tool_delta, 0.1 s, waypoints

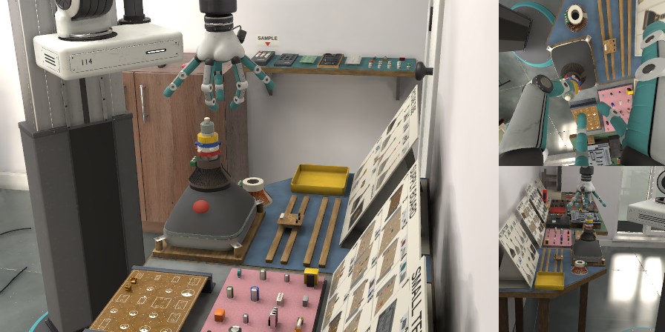R -67 390 1385, 0 100 0, 17 0 -99, 54, tips 0 -35 147, 112 -37 129, 21 28 147, -21 28 147, -112 -36 130. Base. Camera 710, -1 37 93, 100 2 0

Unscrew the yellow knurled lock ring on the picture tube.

R470495540500500533501t500500501i500500500m500500500r500500500l500500500 B501500500
